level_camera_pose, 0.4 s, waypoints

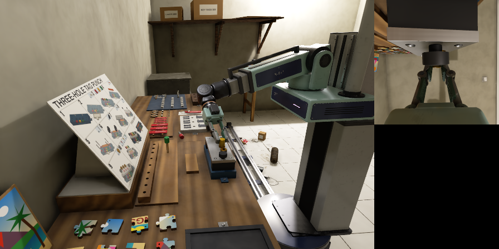R 113 345 710, 19 50 -84, 97 0 22, 19. Base. Camera 443, -1 37 93, 100 3 0
R528586428519550416597500522019 B500500500

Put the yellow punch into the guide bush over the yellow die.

R528586428519550416597500522034
